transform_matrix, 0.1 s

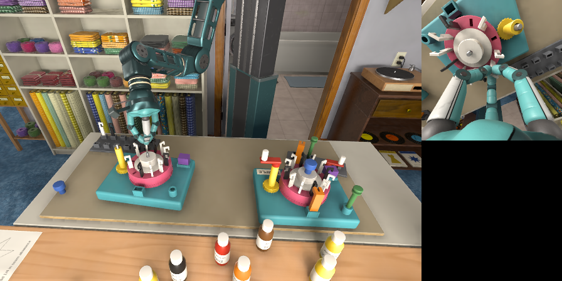R 467 234 142, 10 4 -99, -11 -99 -5, 1, tips 0 -8 152, 7 4 152, -9 5 152. Base. Camera 570 830 559, -39 -70 -59, -87 49 0
matrix: 0.990 -0.106 0.096 0.467 -0.110 -0.993 0.037 0.234 0.092 -0.047 -0.995 0.142; gripper: 0.001; thumb: 0.000 -0.008 0.152; index: 0.007 0.004 0.152; middle: -0.009 0.005 0.152
base: 0.000 0.000 0.000

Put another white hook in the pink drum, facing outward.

matrix: 0.990 -0.106 0.097 0.467 -0.110 -0.993 0.037 0.234 0.092 -0.048 -0.995 0.135; gripper: 0.000; thumb: 0.000 -0.003 0.149; index: -0.002 0.001 0.147; middle: 0.000 0.001 0.147
